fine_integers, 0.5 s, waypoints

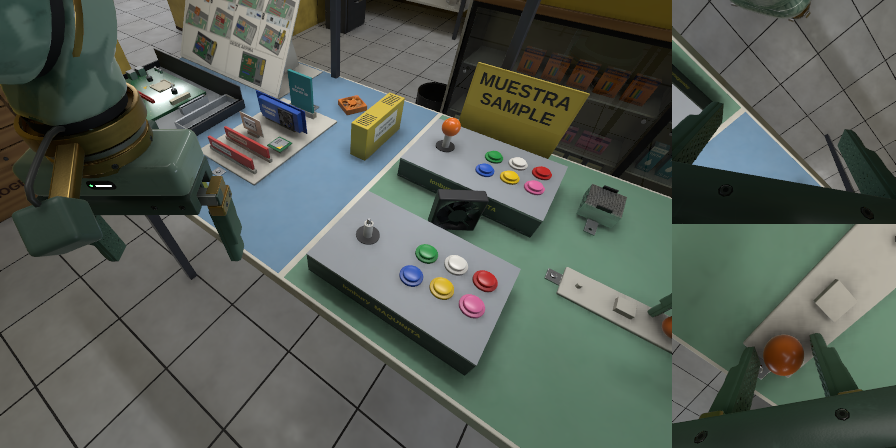R 339 -477 21, 1 0 -100, 94 34 1, 49. L 350 160 202, 0 0 -100, 0 100 0, 110. Base. Camera 165 0 463, 63 0 -77, 0 -100 0
33940,-47746,2144,18037,25647,57,4898,34972,15981,20164,-47,31391,-35,11000,0,0,0

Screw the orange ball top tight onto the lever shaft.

33953,-47746,3421,18040,25643,60,2504,34988,15982,20153,-45,31389,-35,11000,1,-2,2
